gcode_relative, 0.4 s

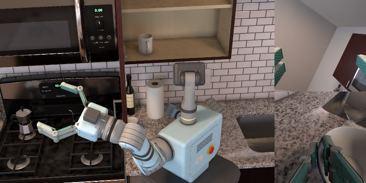R 337 -577 81, -33 -80 -51, -94 29 16, 10. L 30 618 887, 85 43 30, 28 -86 43, 120. Camera -732 1097 1435, 59 -63 -51, -74 -67 -3

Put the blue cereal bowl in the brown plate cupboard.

T1 G91 G1 X39.9 Y45.5 Z60.8 A0.3 B0.2 C7.3 S0.0
